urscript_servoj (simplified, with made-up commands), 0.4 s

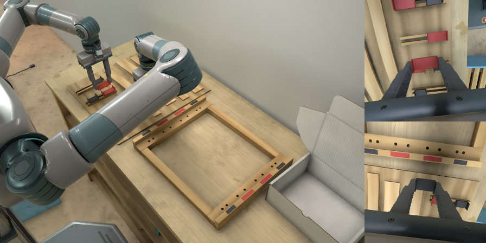R joints 108 7 -112 93 -73 70 -12, 581 48 130, 0 0 -100, -100 -2 0, 44. L joints 93 58 -91 128 -89 90 -18, 474 284 129, 0 0 -100, -100 -3 0, 59. Torso joints 723. Base. Camera 81 -837 1033, 40 57 -72, 79 -62 -5
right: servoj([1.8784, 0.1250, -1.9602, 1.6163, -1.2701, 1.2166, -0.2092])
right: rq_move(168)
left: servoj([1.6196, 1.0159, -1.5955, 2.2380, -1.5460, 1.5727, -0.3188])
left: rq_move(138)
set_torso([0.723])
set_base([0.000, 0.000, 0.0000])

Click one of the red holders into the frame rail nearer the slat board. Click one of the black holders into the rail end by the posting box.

right: servoj([1.8766, 0.3395, -1.9948, 1.6403, -1.2969, 1.2398, -0.3995])
right: rq_move(188)
left: servoj([1.6036, 0.7024, -1.5784, 2.1139, -1.5496, 1.5684, -0.1297])
left: rq_move(158)
set_base([0.000, 0.000, -0.0001])
